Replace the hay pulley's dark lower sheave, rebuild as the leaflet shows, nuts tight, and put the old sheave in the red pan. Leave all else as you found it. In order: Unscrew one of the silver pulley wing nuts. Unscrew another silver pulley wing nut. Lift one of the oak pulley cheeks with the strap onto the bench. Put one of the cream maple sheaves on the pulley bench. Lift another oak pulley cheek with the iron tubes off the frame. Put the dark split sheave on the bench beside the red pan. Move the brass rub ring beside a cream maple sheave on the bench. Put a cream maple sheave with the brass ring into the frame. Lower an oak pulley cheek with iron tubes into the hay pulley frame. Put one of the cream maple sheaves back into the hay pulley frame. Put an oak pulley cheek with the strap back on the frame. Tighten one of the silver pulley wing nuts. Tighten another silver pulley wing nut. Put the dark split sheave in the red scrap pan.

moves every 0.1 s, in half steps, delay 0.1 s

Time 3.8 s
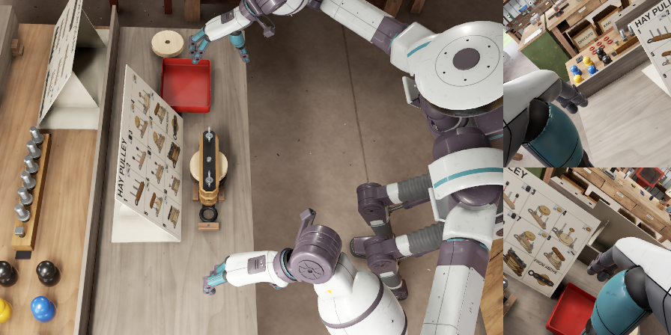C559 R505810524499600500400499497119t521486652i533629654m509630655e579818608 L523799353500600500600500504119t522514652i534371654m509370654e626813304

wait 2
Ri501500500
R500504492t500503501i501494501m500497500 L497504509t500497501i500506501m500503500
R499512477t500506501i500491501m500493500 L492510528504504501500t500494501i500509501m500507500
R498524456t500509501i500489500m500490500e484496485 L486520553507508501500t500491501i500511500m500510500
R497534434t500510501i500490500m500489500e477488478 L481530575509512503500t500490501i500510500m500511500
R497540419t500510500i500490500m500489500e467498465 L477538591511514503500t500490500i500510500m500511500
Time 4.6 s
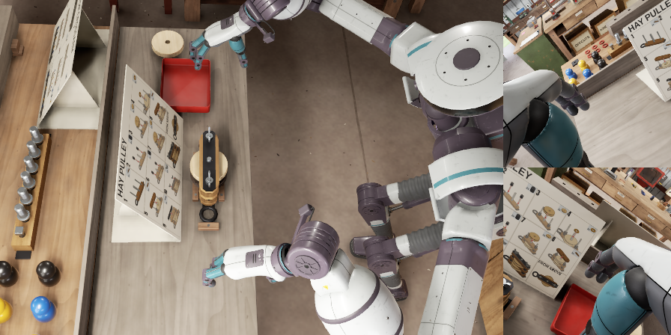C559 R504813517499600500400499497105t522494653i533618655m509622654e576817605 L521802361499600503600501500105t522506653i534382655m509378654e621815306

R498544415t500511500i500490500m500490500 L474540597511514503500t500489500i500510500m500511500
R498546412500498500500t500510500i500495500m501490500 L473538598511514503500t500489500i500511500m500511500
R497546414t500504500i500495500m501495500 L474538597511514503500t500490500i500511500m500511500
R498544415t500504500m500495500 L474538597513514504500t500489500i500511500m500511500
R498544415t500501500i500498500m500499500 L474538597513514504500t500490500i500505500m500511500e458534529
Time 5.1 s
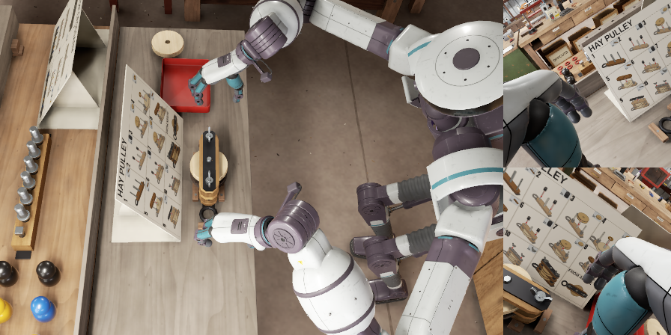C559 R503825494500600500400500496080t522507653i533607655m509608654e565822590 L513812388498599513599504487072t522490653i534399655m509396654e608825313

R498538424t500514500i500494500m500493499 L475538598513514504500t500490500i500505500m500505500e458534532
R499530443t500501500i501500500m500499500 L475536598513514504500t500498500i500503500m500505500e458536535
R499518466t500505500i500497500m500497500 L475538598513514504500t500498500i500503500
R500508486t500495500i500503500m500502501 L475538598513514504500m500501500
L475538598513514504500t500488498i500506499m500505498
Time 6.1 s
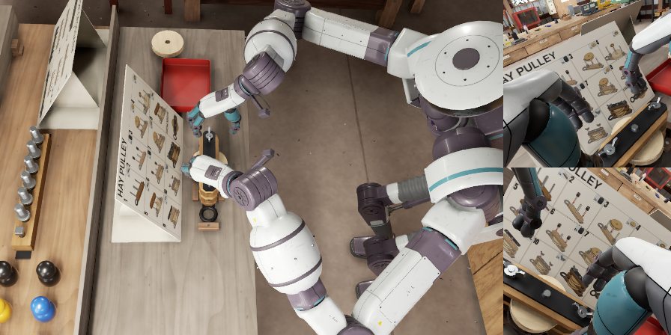C559 R503833478499600500400499496075t522510654i534606655m509606654e559825581 L500831439499594533592514464052t522478653i534406654m509406654e587844335

hold
hold
hold
R487520502 L479510502t500499500i500501500m500501500
R480540503 L458520507
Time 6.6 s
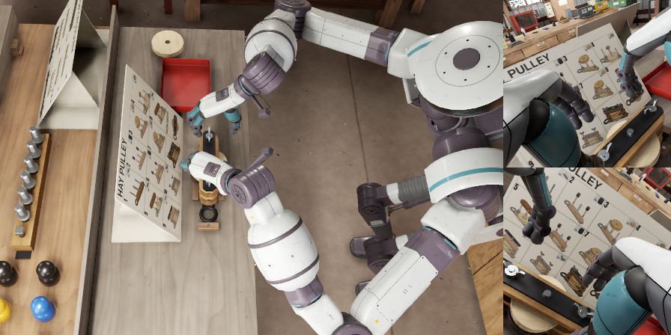C559 R503834478499600500400499496075t522510654i534606655m509606654e559826581 L499831440498594534592515464052t522479653i534406654m509406654e586844336

R480558503 L441530510e481506523
R487564502500502500500t500501500i500498500m500498500 L438538510500498500500e481508523
R494560500t500504500i500495500m500495500 L461542507
R500548500 L484542502
R503526500t500504500i500495500m500495500 L497526500
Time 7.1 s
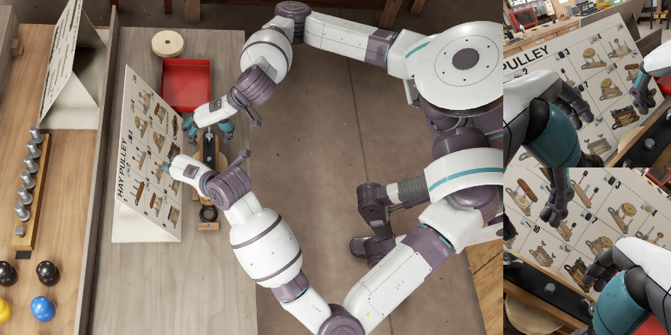C559 R499849479500600500400500497070t522512654i534602655m509603655e562833583 L487841442499594534593514465051t522478653i533407654m509407654e583848341

Rt500503500i500495500m500495500
Rt500503500i500495500m500495500
R500500500t500503500i500495500m500495500 L501500499
Rt500504500i500499500m500499500 L514500497
Rt500504500i500501500m500501500 L528500494
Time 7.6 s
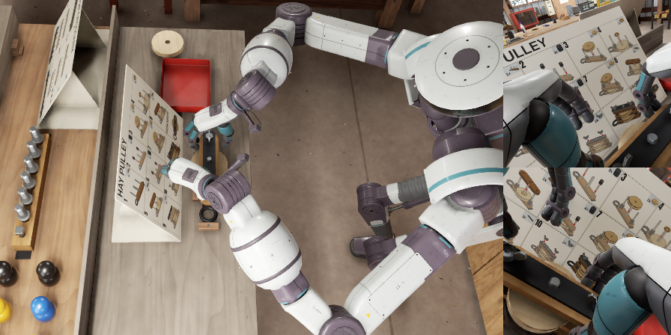C559 R499851479500600500400500497059t522517654i534596655m509597655e562834583 L487843442498594534593514465051t522478653i533407654m509407654e584849340

Rt500504500i500501500m500501500 L531500494
Rt499505500 L528500497
Rt500500499i500499500m500499500 L527500504
Rt500510499i500495500m500495499 L526500508t499504500
Rt501522495i499487498m499487497 L522500515t500504500
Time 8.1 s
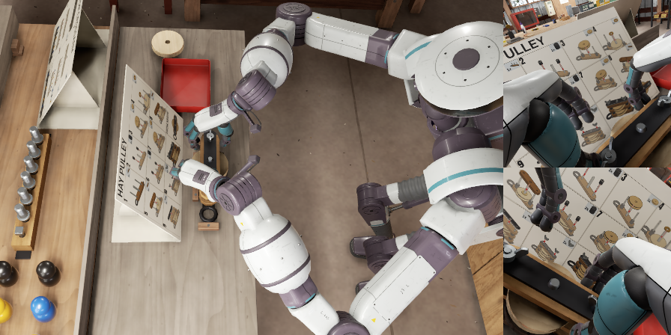C559 R499851479500600500400500497055t522521653i534597655m509597655e562834583 L494843441498594534593515465048t521475653i533407654m509407654e588849337

Rt503536491i498481497m499482495 L519500521t501504500
Rt504538489i498481496m499481494 L513500527t502504500
Rt504538489i498479496m499480494 L506498528
L498498528t503502500
L489500529t504500500
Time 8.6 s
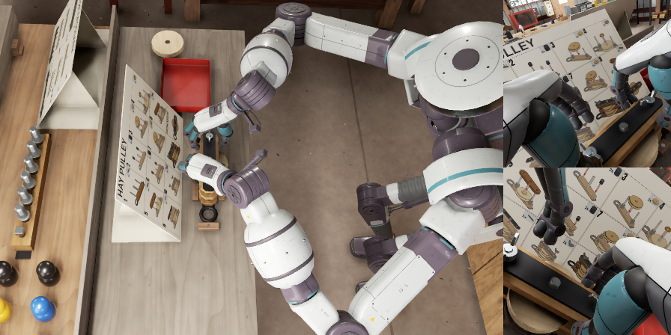C559 R499851479500600500400500497050t521525653i533595655m509595654e562834583 L498843447498594534593515465053t519480653i533407654m509407654e586850340

L472500532t504499501
L457498531t504497501
L448498505t503495500e476490522
L450498474t501493500e493486502
R503498500500500500500 L469498448
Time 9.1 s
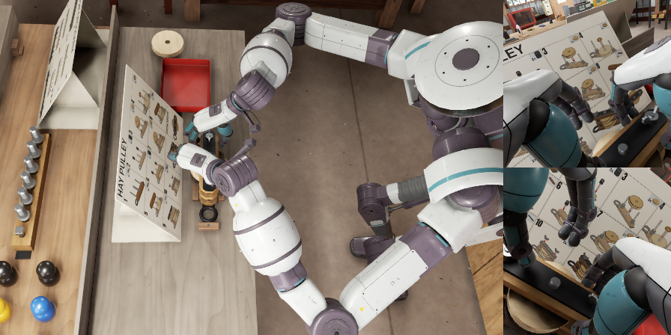C559 R499851479500600500400500496049t522525653i534595655m509595654e562834583 L488843452499594534593514465054t525481654i534407654m509407654e580849346

L497500439t497494500
L526502447
L549502463t495500499
L559502496t496503499
R500500500 L554500524t497505500
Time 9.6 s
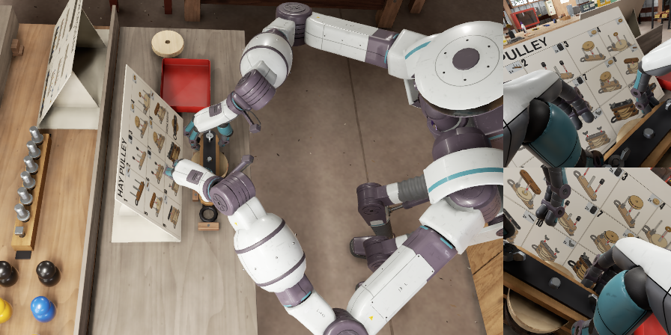C559 R500851479500600500400500496050t521525653i533595655m508595654e562834583 L493843440498594534593515465045t522472653i534407654m509407654e588849337

L534498549t499505500
L509500561t500505501
L479500554t502504501
L454498539t504502501e460494539
L442498511t504499500e469488526
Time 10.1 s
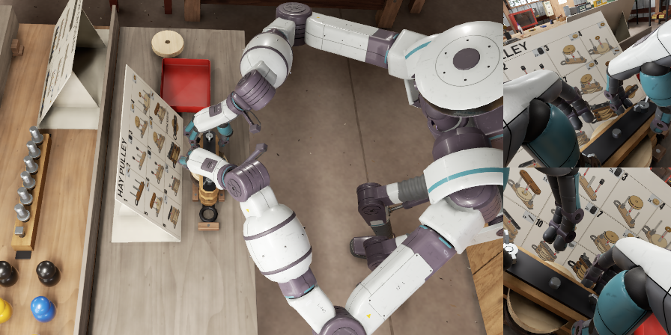C559 R499851479500600500400500496049t521525653i533595655m508595654e562834583 L495843452498594534593514465054t518481653i534407654m509407654e581850344

L444498483t503496500
L464498454
L487500441t499495499
L517502442t497496499
L543502455t496499499
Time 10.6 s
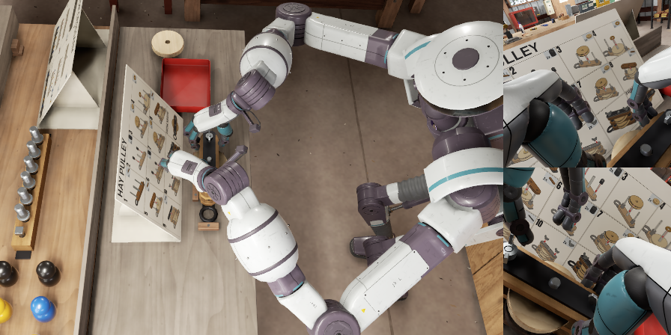C559 R499851479500600500400500496049t521525653i533595655m508595654e562834583 L486843444498594534593514465049t525476653i534407654m509407654e583848341

L556500485t495501500
L557500516t497503500
Rt503538488m500480494 L542500543t499504501
L520500558t500505501
L487500557t502505501
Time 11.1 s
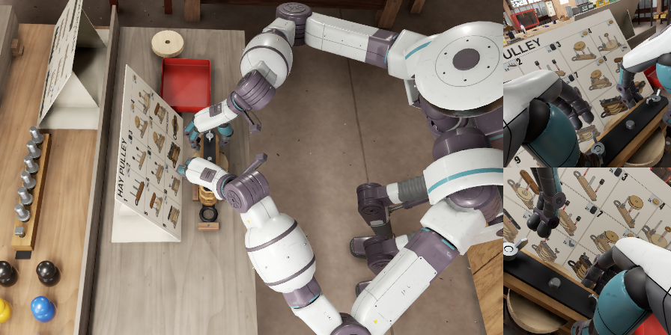C559 R499851479500600500400500496049t521525653i533595655m509595654e562834583 L499843445498594534593515465048t518476653i534407654m509407654e586850339

L464498549t503502501e460494542
L472498529t504500500
L490500510t504497500
L500500500t503496500
Lt502496500
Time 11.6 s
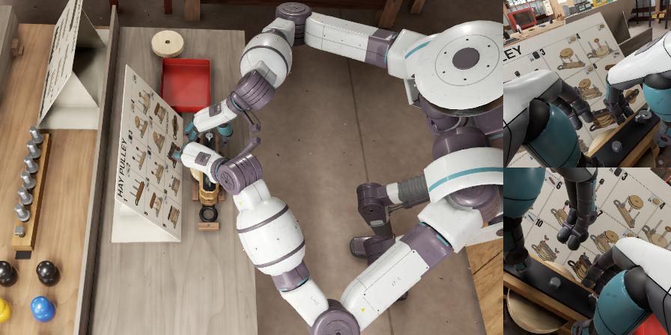C559 R499851479500600500400500497049t521525653i534595655m509595654e562834583 L494843454498594534593514465054t522481654i534407654m509407654e581849345

L496500499t500496500
L472500492t499496499
L451498481t499496499
L457498461t498496499
L477500445t498496500
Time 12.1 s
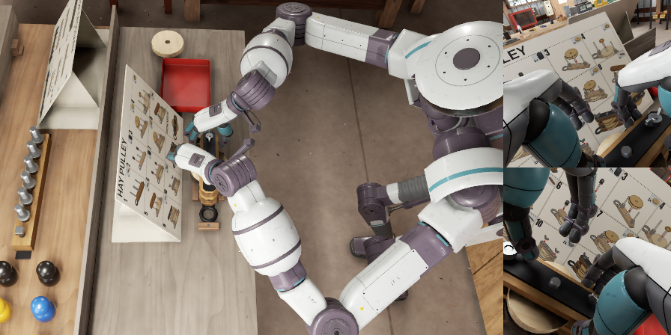C559 R499851479500600500400500497049t521525653i534595655m509595654e562834583 L487842451499594534593514465050t524477653i534407654m509407654e580848345

L507502440t497497500
L534502450t496500500
L553500476t496503500
L560500504t497504500
L547500534t499505500e504502496
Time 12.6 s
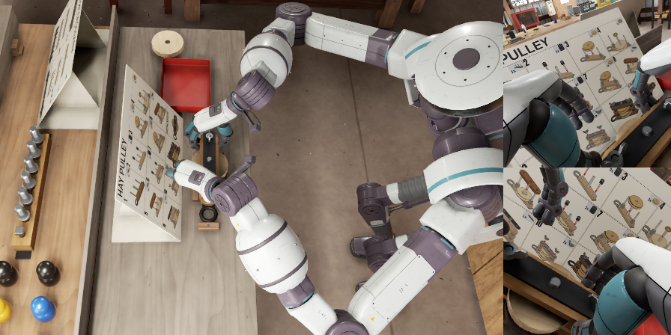C559 R499851479500600500400500497049t521525653i533595655m509595654e562834583 L494842440498594534593515465045t520473653i534407654m509407654e588849337

L527500553t500506501e483498515
L499500559t502506501e465502536
L470498552t504503501
L450500529
L441498501t504497500
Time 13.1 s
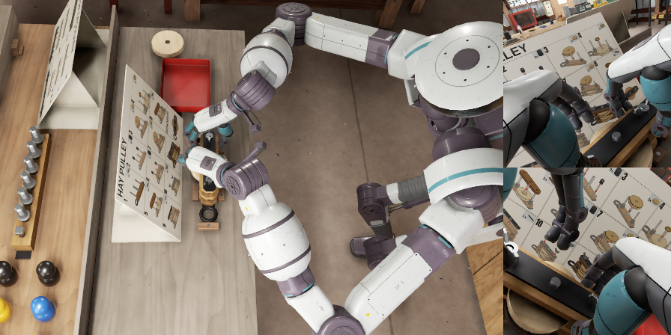C559 R499851479500600500400500497049t521525653i534595655m509595654e562834583 L495842453499594534593514465055t519482654i534407654m509407654e581849345

L450498471t502496500
L468500450t501495499
L499500441t498495499
L527502443t496497499
L550502465t495500500
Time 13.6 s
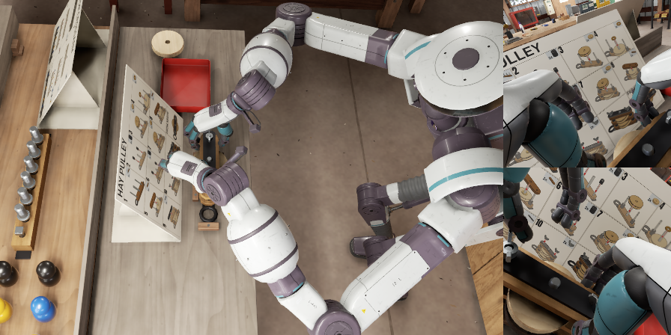C559 R499851479500600500400500497049t521525653i534595655m509595654e562834583 L487842443498594534593514465048t525475653i534407654m509407654e584848340

L559502493t496502500e535500467
L553500526t498503501
L535498547t500502500
L506500558
L479500554
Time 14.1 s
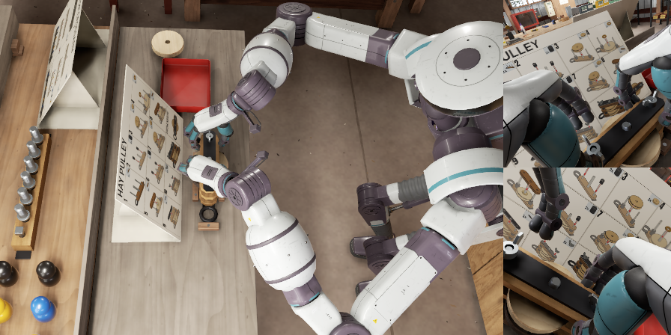C559 R500851479500600500400500497049t521525653i534595655m509595654e562834583 L499842447498594534593515465050t521477653i534407654m509407654e585849340

L461500538
L451498514
L452498490
L460500473
L475500465
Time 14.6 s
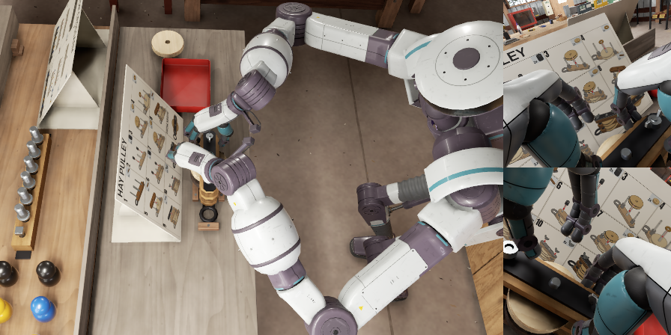C559 R499851479500600500400500497049t521525653i534595655m509595654e562834583 L488842451499594534593514465050t521477653i534407654m509407654e579848346

L491500466
L500500480
hold
hold
hold
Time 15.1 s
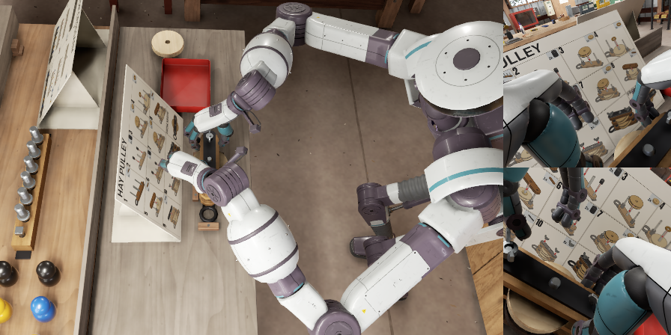C559 R499851479500600500400500497049t521525653i534595655m509595654e562834583 L486842446498594534593514465050t521477653i534407654m509407654e581848344

hold
Rt502520496i499489498m500490498 L499494510
Rt501500500i500499500m500499500 L498488517t500502500i500498500m500498500
Rt500499500i500501500m500501500 L499480516t500506500i500494500m500494500e486484506
L500476506t500509500i500491500m500491500
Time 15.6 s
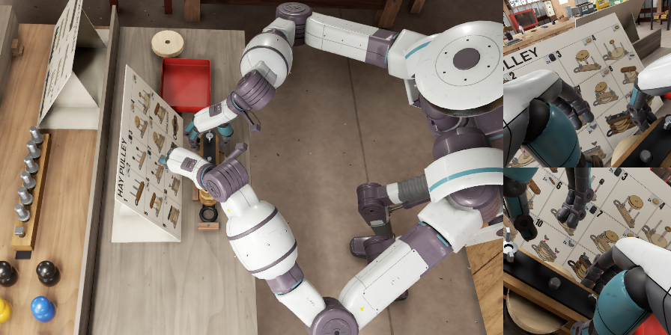C559 R499851479500600500400500497053t522522653i534596655m509596655e562834583 L485840449498594534593514465054t521479653i534405654m509404654e579847346

Rt499500500i500501500m500501500 L500480500t500511500i500490500m500490500
R500496500i500501500m500501500 Li500493500
R500480500t500496500i500505500m500505500
R500462500t500490500i500509500m500509500
R499444501t500488500i500510500m500510500
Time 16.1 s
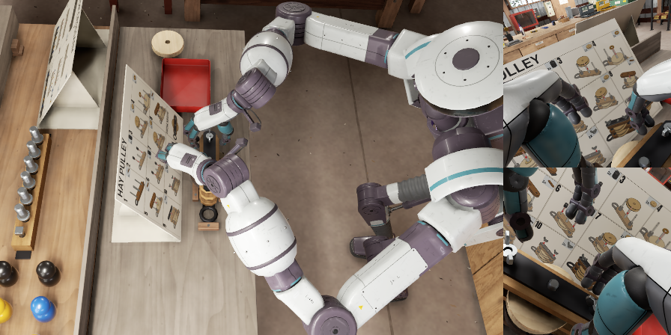C559 R499847479500600500400500496063t521518653i534601655m509602655e561832583 L485837449498594534593514465075t521490653i534395655m509395654e578845346

R496436504500498500500t500503500i500497500m500497500
R496454507494494500500t500507500i500492500m500493500 L503492500
R495480509490488502500t500507500i500489500m500489500 L506488500497496500500
R495494511487484502500t500504500i500496500m500495500 L507490501493492499500
R495494511484482502500t500499500m500499500 L513496501491490497500
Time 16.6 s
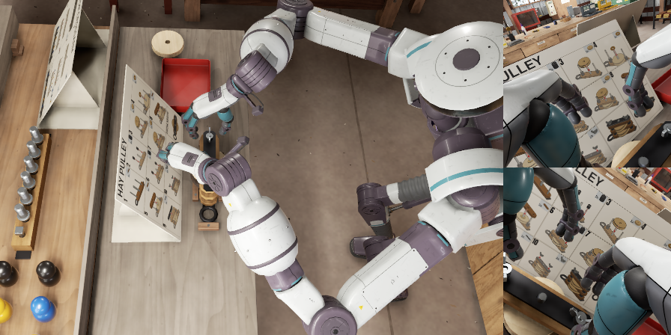C559 R498837480499600494401499488055t521520653i534596655m509596655e563828586 L486835449497595532594513468075t521490653i534395654m509395654e577844346

R495494511483482503500t501508499i500496499m500497499e529524533 L523502499486484495500
R493496513484482502500t500499500i500498500m500498500e529524530 L531506499480476495500
R492498514483480503500t500502500i500498500m500498500 L535504501477472495500
R489498517480478503500t500498500i500501500 L535504501476472493500
R489498520477476503500 L535504501476472493500
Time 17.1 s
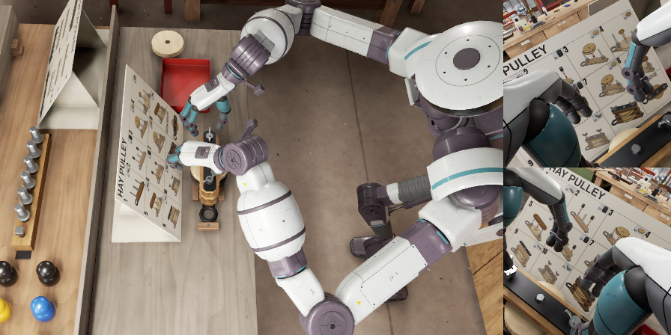C559 R496836483499598479405493470051t521522653i534594655m509594655e571834595 L494837448497599515599505487075t521490653i534395654m509395654e574838348

R489496520477476503500t500499500 L533504501476472493500
R492498514483480503500 L527504501481478493500
R493498510487486502500 L520502500486484495500
L511502500
L503500500496498499500
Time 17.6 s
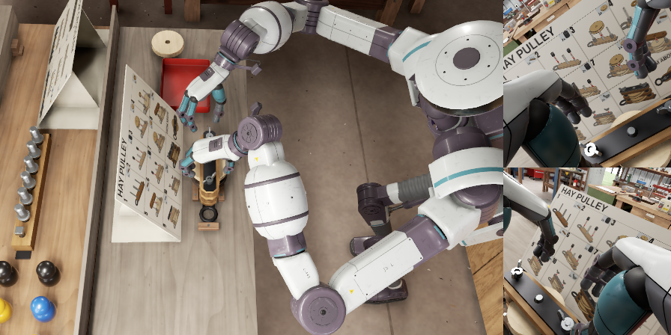C559 R494835486501594466411486457052t521522653i534594654m509594655e577838600 L501838447500600501600500505075t521490653i534395654m509395654e569834353

hold
hold
R511512491t500501500i500499500m500499500 L501516501
R521526487t500504500i500498500m500498500 L501534501
R517536488t500501500i500499500m500499500 L501548501
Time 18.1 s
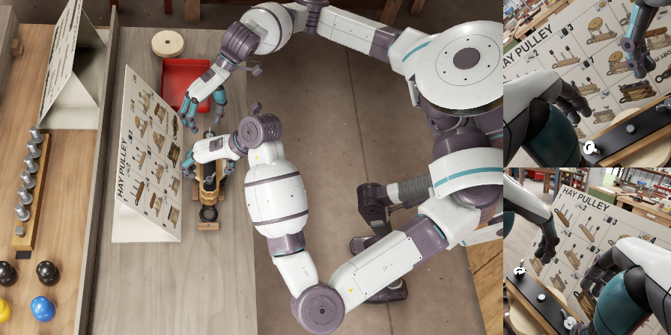C559 R497838484501594466411486457050t521523653i534594654m509593655e578839600 L501841447500600500600500505075t521490653i534395654m509395654e569836353

R506536494 L500552500t500496500i500502500m500502500e512522490
R501526499 L499550501t500493500i500505500m500505500
L500538500i500505500
L501520501t500495500i500505500m500505500
Lt500496500i500505500m500505500
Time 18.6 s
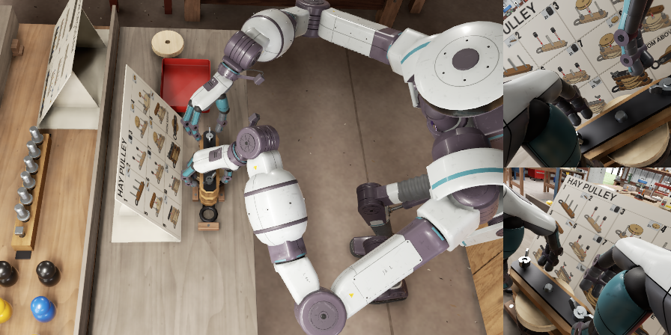C559 R498843484501594466411486457050t521523653i534593654m509593655e579842601 L501852447500600500600500505063t521483653i534400655m509400654e572841351

L500500500t500496500i500505500m500505500
R497500500 Li500505500m500505500
R486500503 Lt500496500i500505500m500505500
R473500505 Li500505500m500505500
R469500506 Lt500501500i500499500m500499500
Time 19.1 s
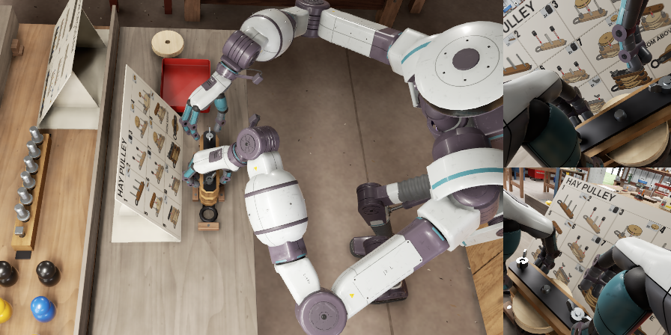C559 R495843484501594466411486457050t521523653i534593654m509593655e578842600 L501852447500600500600500505053t521479653i534406655m509406655e572841351

R472500503 Lt501487498i499506499m500506498
R473498499 Lt502472494i499514497m500513496
R474498492 Lt503461490i498520496m499520494
R477500486t498504500 Lt503463490i498520496
R483500481 Lt503462490i498521496m499520494
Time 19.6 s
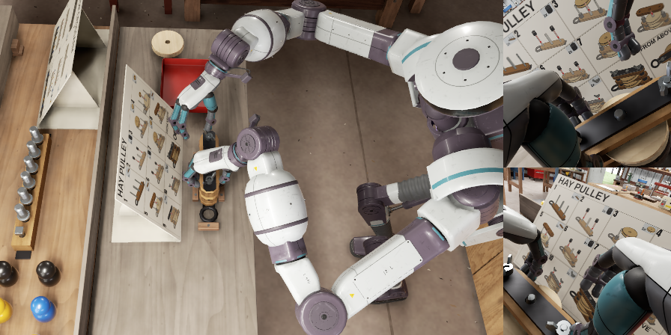C559 R488842483502594466411486457053t522519653i534593654m509593655e575842596 L501852447500600500600500505049t521476653i533406654m508407654e572841351

R488500475t499505500 Lm500520494
R494500472t500506500 Lt504462489
R501500473
R511500471t503505500
R528500468
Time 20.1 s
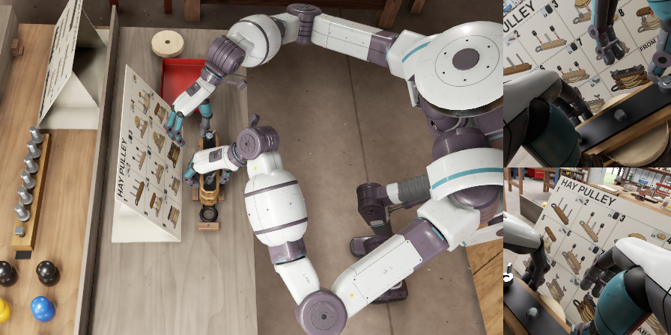C559 R487842477502594466411486457048t518524653i534593654m509593655e571842592 L501852447500600500600500505049t521477653i533407654m509407654e572841351

R545500468t505502500
R554502490t505499500
R553502523t505496500
R534502549t503494500
R507500559t501493501
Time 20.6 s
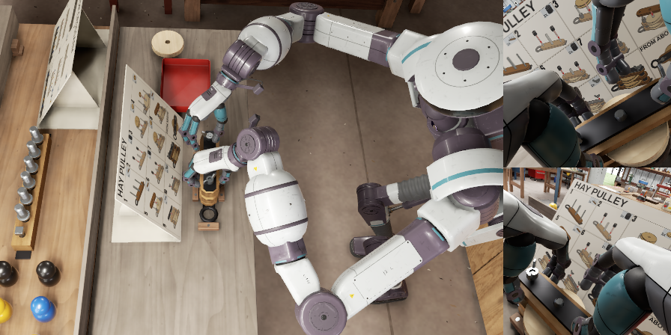C559 R498842478501594466411486457046t525527653i534593654m509593655e576842597 L501852447500600500600500505049t522477653i534407655m509407654e572841351

R474500553t498494501
R450500535t496496500
R441500507500500500500
R446500479t495500500
R465498453t496503500
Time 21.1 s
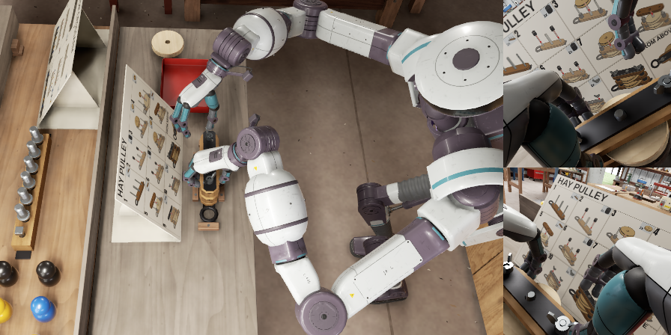C559 R487842484502594466411486457055t523518653i534593654m509593655e575841596 L501852447500600500600500505049t522477653i534407655m509407654e572841351

R490498441t497505500
R520500444t500507500
R544500459t503506500
R559500487t505504500
R560502516t505500500
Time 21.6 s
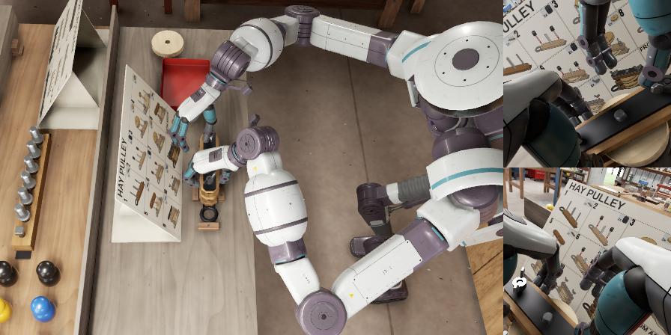C559 R493842473501594466411486457045t519527653i534593654m509593655e571842592 L501852447500600500600500505049t522477653i534407655m509407654e572841351

R542502543t504497500
R517502558t502495500
R483500556t500495500
R459500543t498496500
R444500515t497497500
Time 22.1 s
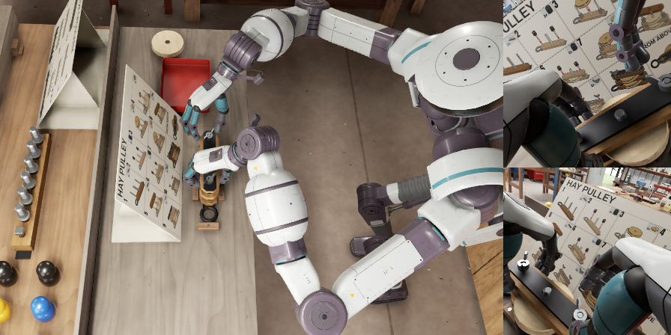C559 R494842485501594466411485458050t525522653i534593654m509593655e578841601 L501852447500600500600500505049t522477653i534407655m509407654e572841351

R442498489
R458498460t496501500
R479498444
R511500442t499505500
R533500451t502505500
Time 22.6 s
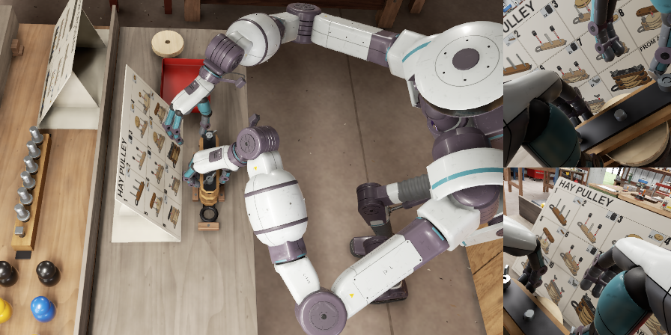C559 R486842476502594466411486457053t517520653i534593654m509593655e570841591 L501852447500600500600500505049t522477653i534407655m509407654e572841351

R530500471t504504501
Rt505501501
Rt504499501
Rt504498500
Rt503497500
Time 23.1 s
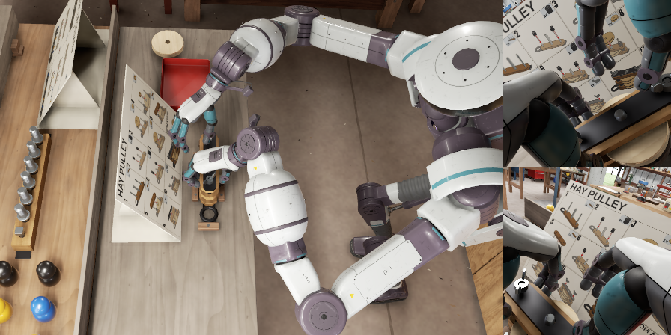C559 R490842472501594466411486457047t521526653i534593654m509593655e570842590 L501852447500600500600500505049t522477653i534407655m509407654e572841351

R521500504
R547500512t502496500
R549500530t502495501
R532502550
R501500559t498496500
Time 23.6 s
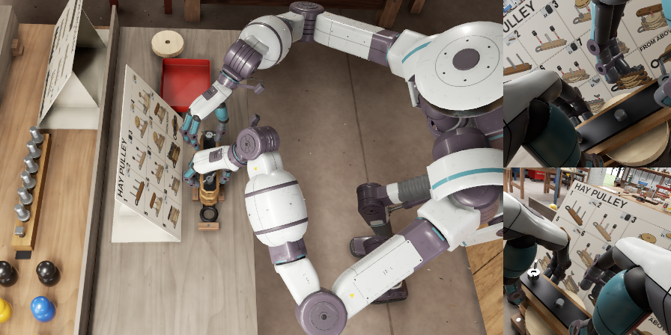C559 R498842478501594466411485458051t525522654i534593654m509593655e576842598 L501852447500600500600500505049t522477653i534407655m509407654e572841351

R472498556t497498500 Lt502462489
R450500532t497501499
R439500506
R447498474t499502500
R465498453
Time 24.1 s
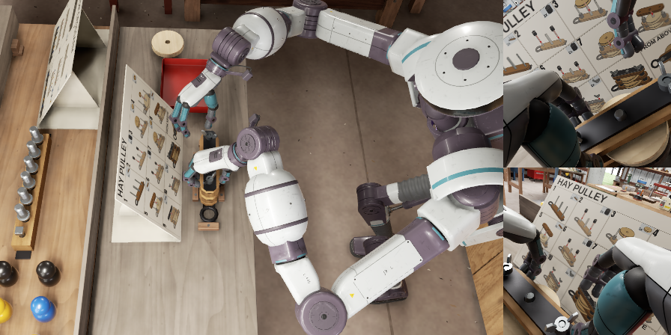C559 R487841484502594466411486457051t521522653i534593654m509593655e574841596 L501852447500600500600500505049t521477653i534407655m509407654e572841351

R494498442
R523500444t501503500
R544500462t503503500
R560500486t504501500
R557500518t504499500
